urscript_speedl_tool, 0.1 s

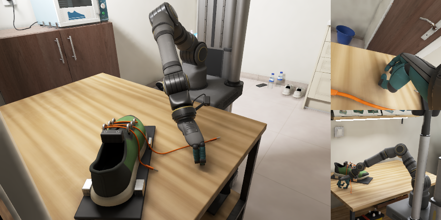R 76 393 424, 17 98 -10, 10 -12 -99, 4, tips 14 28 90, 15 51 91, 6 37 61. Base. Camera 1193, -2 48 87, 100 4 0

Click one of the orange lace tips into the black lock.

speedl(in_tool([0.000, 0.000, 0.000, 0.00, 0.00, 0.00]), a=5)
rq_move(236)
set_thumb([0.000, 0.000, 0.000])
set_index([0.000, 0.000, 0.000])
set_middle([0.000, 0.000, 0.000])
set_base([0.000, 0.000, 0.00])
